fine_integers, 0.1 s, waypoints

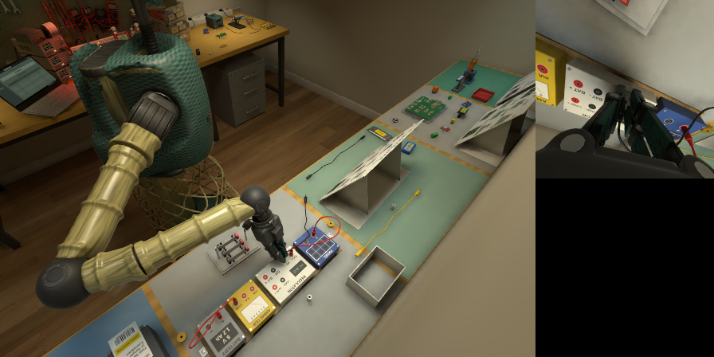R 518 -517 68, 29 -19 -94, 55 83 0, 11. Base. Camera 548 -954 893, -8 68 -73, 100 8 -3
51762,-51705,6764,8070,26798,-1388,1087,0,0,0

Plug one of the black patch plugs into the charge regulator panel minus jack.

51762,-51747,5331,7968,26962,-1507,0,13,0,2
